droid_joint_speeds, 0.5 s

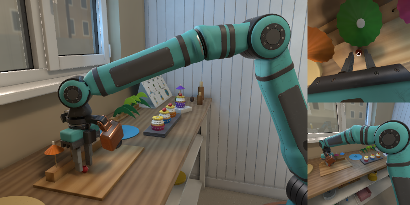R joints -42 20 89 0 71 -146, 639 526 38, 0 0 -100, 15 -99 0, 30. Camera 87 903 373, 58 -78 -23, -80 -60 -2

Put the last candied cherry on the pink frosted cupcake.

[0.00, 0.00, 0.01, 0.00, -0.02, 0.00, 0.75]
